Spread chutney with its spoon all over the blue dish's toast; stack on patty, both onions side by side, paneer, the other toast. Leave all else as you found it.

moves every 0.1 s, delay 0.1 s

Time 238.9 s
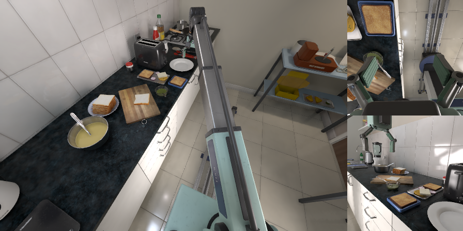C552 R529606452500600500591500459096e531557428

hold
R495502496500498500500
R488504490500494500500
R476508479500489500500
R463512469500483500500
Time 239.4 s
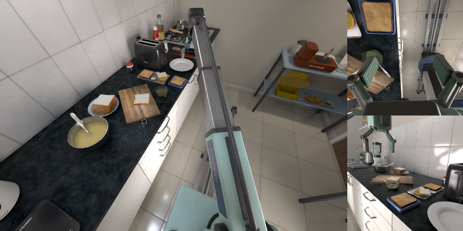C552 R525607449500600500593500464096e528558426

R452516460500478500500
R445519454500474500500
R442520451500473500500
R442520450500472500500
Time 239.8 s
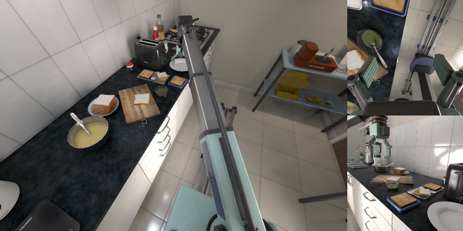C552 R508613435500600500600500492096e513564411

R443520452500473500500
R445519454499474501500
R453516460499478501500
R463512469499483501500
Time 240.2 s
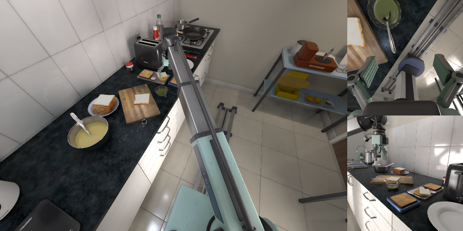C552 R490620419500600500598500522096e497570396

R477508480500489500500
R488504490
hold
hold
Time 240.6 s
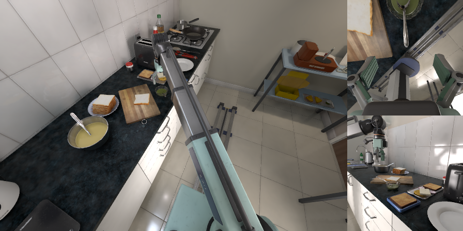C552 R484622414500600500595500531096e492572391

hold
R501507500502500501460
R502516499506499502460
R503530497510498504460
R504538496513498505500
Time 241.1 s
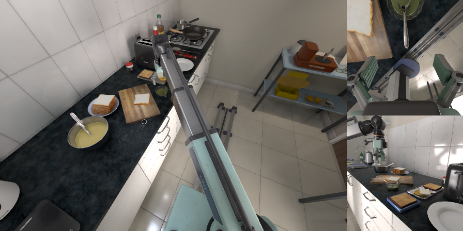C552 R484625414499600504595500532091e493576388

R504537497513498505462
R503529498511498504500
R502518499507499502500
R501508499504499501500
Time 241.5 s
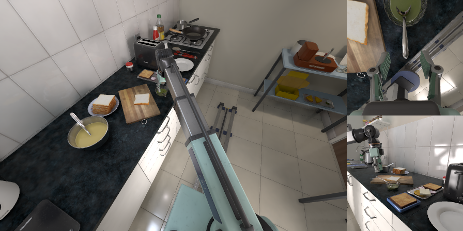C552 R485636413494599516594500534050e496585381

hold
hold
hold
hold
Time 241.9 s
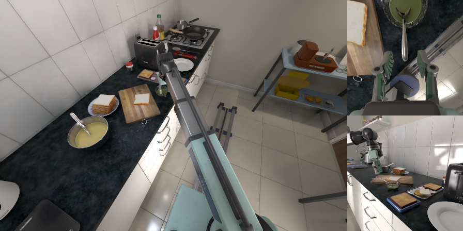C552 R485638413493598520594500535045e497588378

hold
R500507500500500500489
R499515500
R499523500
R500526500
R500525500
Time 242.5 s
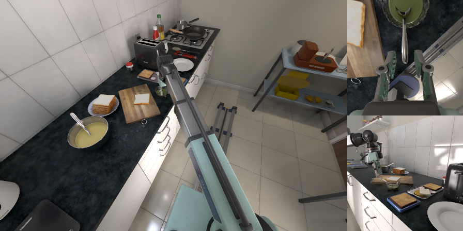C552 R485643413493598519594500535034e497593378

R500522500
R500515500
hold
hold
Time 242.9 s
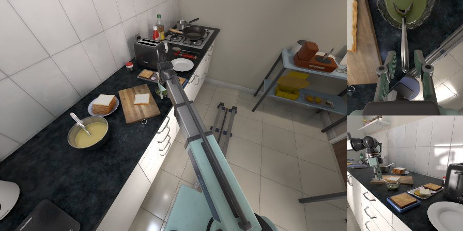C552 R485649413493598520594500535034e497598378

R500500500500500500466
hold
hold
hold
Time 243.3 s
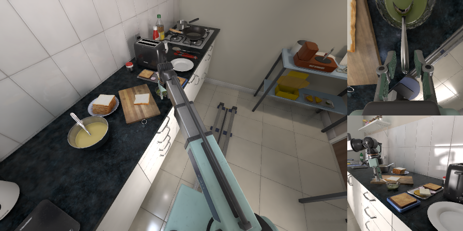C552 R485650413493598520594500535024e497598378

hold
hold
hold
hold
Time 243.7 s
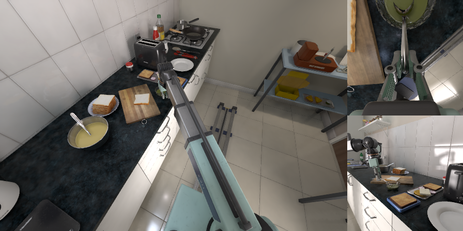C552 R485650413493598520594500535011e497598378

R500497500499500500500
R501481498494500498500
R501463497488500495500
R498450496484500494500
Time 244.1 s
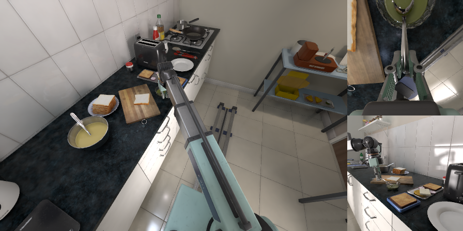C552 R485647412494599516594500535011e496593381

R495450496483500494500
R494467498486500495500
R495488500490500496500
R497511501494500498500
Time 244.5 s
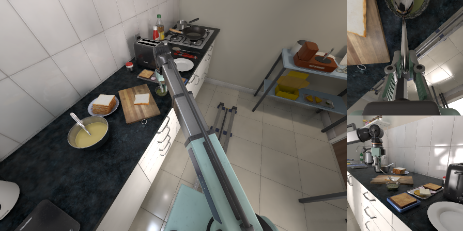C552 R484632411500600499594500535011e491581390

R498525501
R499527500
R500523500
R502514501
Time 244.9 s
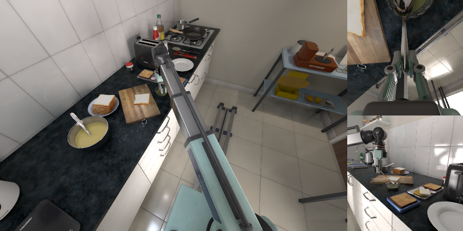C552 R483639411502600495594500535011e491588391

R504506503
R508502506
R511500509
R513500511
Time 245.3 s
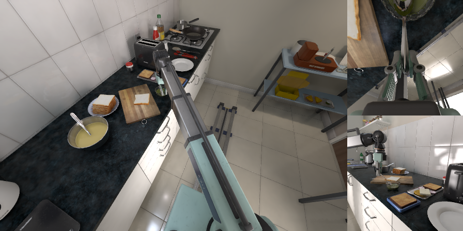C552 R485642413502600495594500535011e493590393

R513499511
R509497508
R505493504501500500500
R502481498504500501500
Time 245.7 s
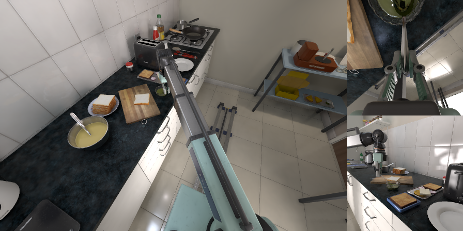C552 R489641416501600495594500535011e495589396

R501470494507500502500
R501473493
R500484496504500501500
R500495499
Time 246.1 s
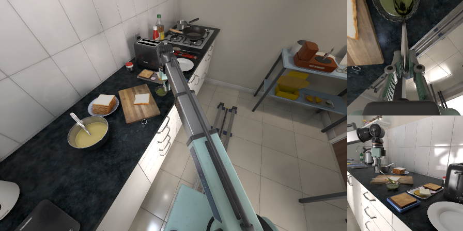C552 R489634415500600500594500535011e497583391

hold
hold
hold
R501490502
